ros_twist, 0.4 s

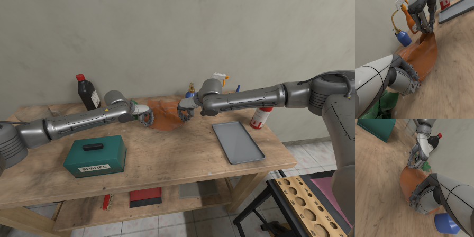R 685 -131 226, 15 -9 -98, 50 87 0, 0, tips 18 45 133, 25 58 135, 7 58 134, -11 47 60. L 715 76 184, 2 -2 -100, -62 78 -3, 0, tips 18 -48 131, 25 -62 135, 6 -59 132, -11 -47 60. Base. Head -8 42. Camera 140 -12 734, 73 -10 -67, -14 -99 0

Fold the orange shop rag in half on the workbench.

right_twist: {linear: {x: 0.000, y: 0.000, z: 0.000}, angular: {x: 0.00, y: 0.00, z: 0.00}}
right_gripper: {position: 0.000}
right_thumb: {thumb_x: 0.000, thumb_y: 0.000, thumb_z: 0.000}
right_index: {index_x: 0.000, index_y: 0.000, index_z: 0.000}
right_middle: {middle_x: 0.000, middle_y: 0.000, middle_z: 0.000}
right_ring: {ring_x: 0.000, ring_y: 0.000, ring_z: 0.000}
left_twist: {linear: {x: -0.012, y: 0.005, z: 0.055}, angular: {x: 0.00, y: 0.00, z: 0.00}}
left_gripper: {position: 0.000}
left_thumb: {thumb_x: 0.000, thumb_y: -0.004, thumb_z: -0.002}
left_index: {index_x: 0.000, index_y: 0.003, index_z: 0.001}
left_middle: {middle_x: 0.002, middle_y: 0.002, middle_z: -0.001}
left_ring: {ring_x: 0.000, ring_y: 0.000, ring_z: 0.000}
cmd_vel: {linear: {x: 0.000, y: 0.000}, angular: {z: 0.000}}
head: {pan: 0.00, tilt: 0.00}
